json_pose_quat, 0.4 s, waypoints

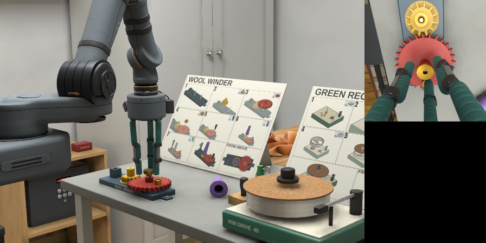R 436 11 70, 0 0 -100, 79 62 0, 38. Base. Camera -551 -1209 482, 66 73 -18, 74 -68 -2
{"arm": {"position": [0.436, 0.011, 0.070], "rotation": [0.000, -0.437, -0.900, 0.000], "gripper": 0.038}, "base": [0.000, 0.000, 0.000]}

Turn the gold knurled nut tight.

{"arm": {"position": [0.435, 0.010, 0.070], "rotation": [-0.001, -0.008, -1.000, -0.001]}, "base": [0.000, 0.001, 0.000]}
